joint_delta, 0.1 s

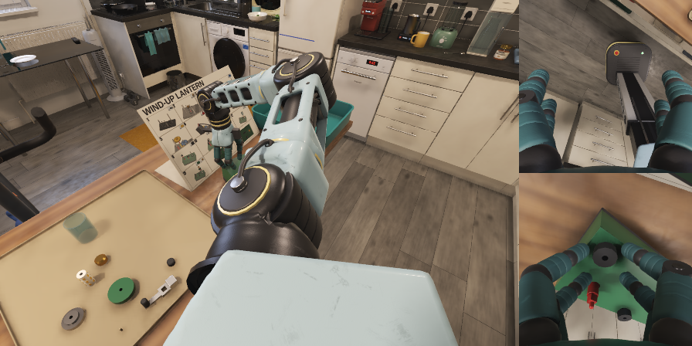R joints 60 106 -87 78 -79 74 -109, 226 -670 98, -14 3 -99, -20 -98 0, 32, tips 18 -24 131, 19 24 131, -19 24 131, -19 -24 131. L joints 125 68 -94 129 -61 104 -26, 329 226 344, 0 0 -100, 0 -100 0, 112, tips 19 66 131, 19 -66 131, -19 -66 131, -19 66 131. Torso joints 799. Base. Head -83 44. Camera 62 -83 623, 9 -71 -69, -99 -12 0

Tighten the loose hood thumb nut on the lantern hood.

R513525489547442464146500t500499500i500501500m500500500r500500500 L501500501500501501500500 B500500500 E501500
